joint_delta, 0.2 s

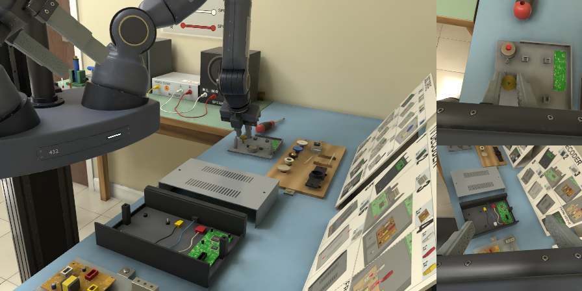R joints -17 5 -22 114 37 54 56, 416 -130 363, 24 70 -67, 95 -3 30, 110. L joints 57 40 6 127 63 -48 172, 195 509 41, -19 50 -84, 93 36 0, 22. Torso joints 576. Base. Camera 883 -364 454, -62 68 -38, 73 69 4

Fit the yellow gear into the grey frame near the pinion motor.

L501501499498498501499478 B500500500
